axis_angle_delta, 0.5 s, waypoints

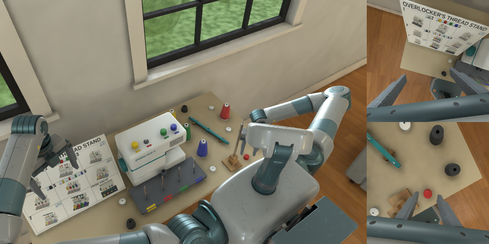R 384 -382 50, 0 0 -100, -64 -77 0, 55. L 482 479 399, 0 0 -100, 41 -91 0, 128. Base. Camera -146 424 1204, 56 -40 -72, -56 -83 3

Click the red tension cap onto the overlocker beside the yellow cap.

right position: 0.0 0.0 -3.3
left position: 0.0 0.0 0.0
base: 0.0 0.0 0.0
